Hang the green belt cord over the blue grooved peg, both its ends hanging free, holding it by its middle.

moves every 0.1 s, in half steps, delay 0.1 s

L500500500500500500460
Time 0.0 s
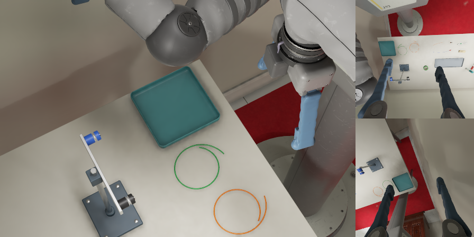C564 R448729443500600500471500596124e498699387 L539697355500600500529500404124e599656301

L503510494500496500460
L506524485500488500460
L511548471500476500500
L513572459500464500460
L507592459500456500460
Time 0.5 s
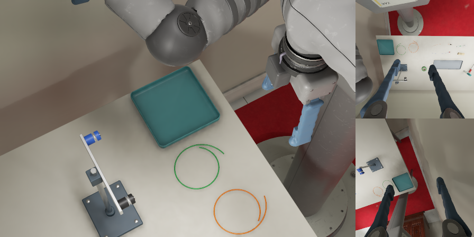C564 R448729443500600500471500596124e498699387 L540701352500600500536500407084e599658299

L499604465500452500460
L489610478500452500460
L479612491500452500460
L469610503500450500475
L461608514500450500500
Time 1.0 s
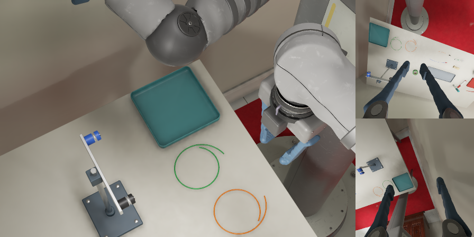C564 R448728443500600500471500596124e498698387 L539722347500600500564500423025e599670290

L455604525500450500500
L453602531500450500500
L448598536500450500500
L445598538502450502500
L445596540502450502500
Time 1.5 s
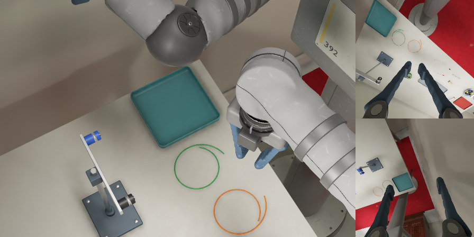C564 R448728443500600500471500596124e498699387 L530742352501600499586499449021e586680290

L445594542502452502500
L445594542500452502500
L445596542500452502500
L445596540500450502500
L447598538500450502500
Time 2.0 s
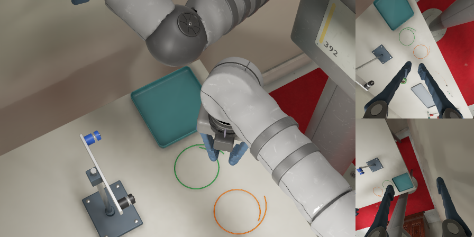C564 R448729443500600500471500596124e498699387 L519761360500600500598500480021e572691294

L448598536500450502500
L450600537500450502500e448580532
L452602533500450502500
L455604529502450502500
L455606525502450502500
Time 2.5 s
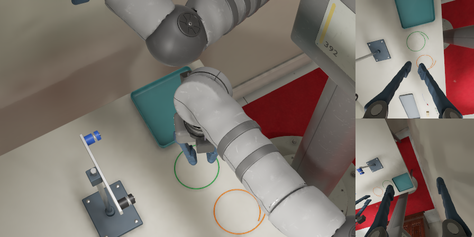C564 R448728443500600500471500596124e498699387 L509781367501600499599499514021e561706301

L458608522500450502500
L463610516500452502500
L466612513500452502500
L470608507500454502500
L475602504500456502500
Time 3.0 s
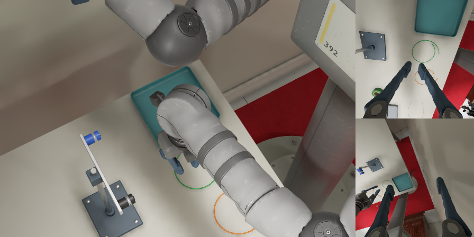C564 R448728443500600500471500596124e498699387 L501802371501600500589500546021e554721307

L482588501500462502500
L486572498500468502500
L492548499500478502500
L494526497
L498510500
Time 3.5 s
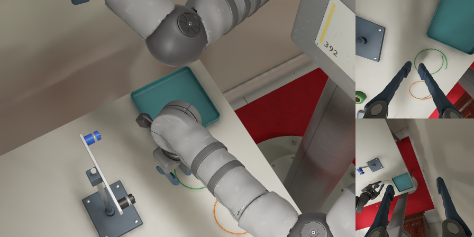C564 R448729443500600500471500596124e498699387 L498817371500600500576500565021e553734311

hold
hold
L500504500
L502520500
L502540498e506532503
L502554498
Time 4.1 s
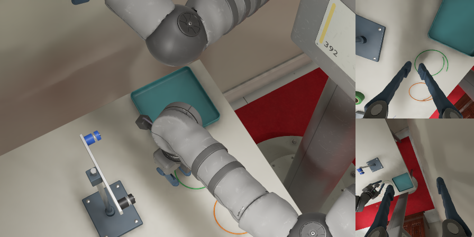C564 R448728443500600500471500596124e498699387 L498819371500600500575500566021e553735311

L500556498502500500500
L500548500
L500538500
L500524500500500500500
hold
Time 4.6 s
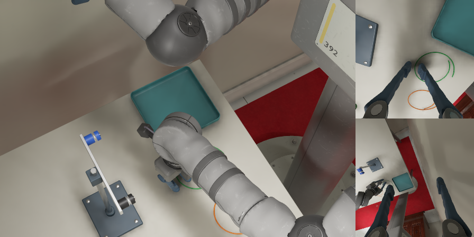C564 R448728443500600500471500596124e498699387 L498828371500600500575500566021e554742312

L500512500500500500490
L500512500500500500490
L500512500500500500490
hold
L502512500500500500491
L502510500500500500494
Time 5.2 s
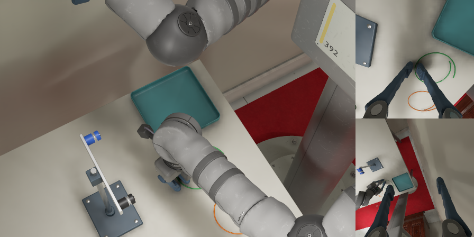C564 R448728443500600500471500596124e498699387 L498829370500600500575500566012e554742313

L502510502500500500495
hold
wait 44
L509504509500508500500
L517502519500516500500
L531502535500528498500
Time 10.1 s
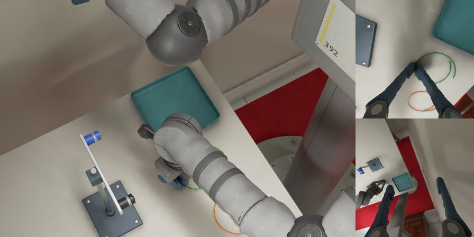C564 R448728443500600500471500596124e498699387 L498829370500600500575500566001e554742313

L543502549502536498500
L554502557502538498500
L562502558500534500500
L577502561500524498495
L586502558
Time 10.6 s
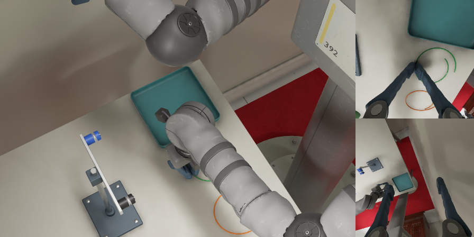C564 R448728443500600500471500596124e498699387 L506829378500600500587500549002e553741314

L593502553e504516499
L597502554e506520501
L595502552e503520505
L587502548500500500510e500518510
L571502538500500500507
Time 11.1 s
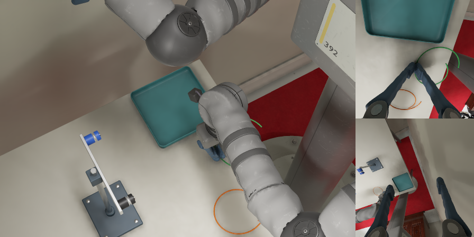C564 R448728443500600500471500596124e498698387 L523829389500600500590500544000e554743314

L552502529
L532500517500498498500
L515500508501494496500
L500500502500492498500
L494500499500490498500
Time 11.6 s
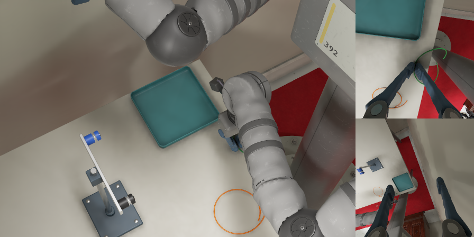C564 R448728443500600500471500596124e498698387 L533829395500600500589500545004e553745316

hold
hold
hold
hold
hold
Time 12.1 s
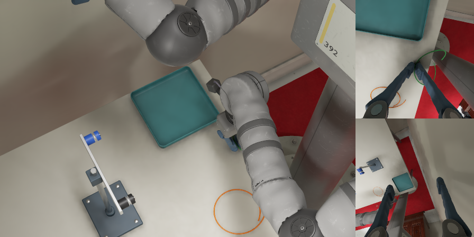C564 R448728443500600500471500596124e498699387 L532829395501600500588499548004e553745316

hold
hold
hold
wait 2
L500500500500500500495
hold
